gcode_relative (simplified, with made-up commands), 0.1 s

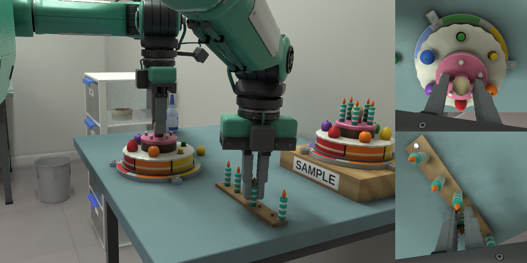R 527 -357 31, 0 0 -100, 96 -29 0, 9. L 429 -127 93, 0 0 -100, -7 -100 0, 32. Camera 248 -854 260, 33 91 -23, 94 -34 3

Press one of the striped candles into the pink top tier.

T1 G91 G1 X-0.5 Y0.8 Z7.5 A0.0 B0.0 C0.0 S0.0
T2 G91 G1 X0.4 Y0.6 Z7.7
